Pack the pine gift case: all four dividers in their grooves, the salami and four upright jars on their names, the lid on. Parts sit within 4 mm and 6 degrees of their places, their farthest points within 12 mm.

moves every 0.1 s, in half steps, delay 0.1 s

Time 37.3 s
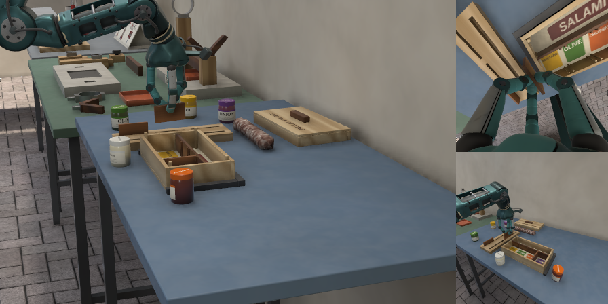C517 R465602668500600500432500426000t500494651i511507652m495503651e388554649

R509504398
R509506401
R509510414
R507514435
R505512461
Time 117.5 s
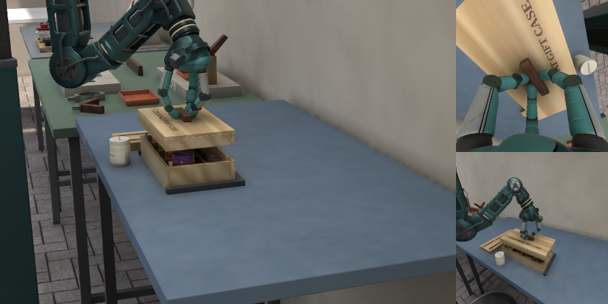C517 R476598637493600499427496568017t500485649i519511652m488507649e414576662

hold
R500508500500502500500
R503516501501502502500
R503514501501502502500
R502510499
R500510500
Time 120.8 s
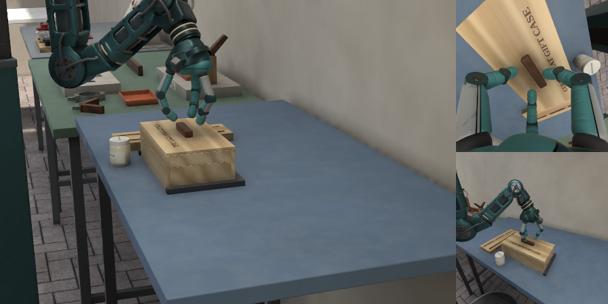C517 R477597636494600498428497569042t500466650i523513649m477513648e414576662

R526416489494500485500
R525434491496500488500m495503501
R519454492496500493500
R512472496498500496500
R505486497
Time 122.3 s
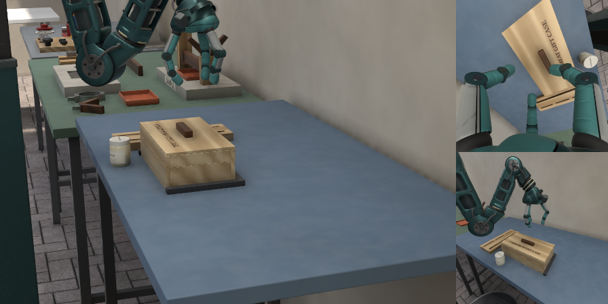C517 R484578634505600494428508569068t500458653i537521652m463521652e429575659

done
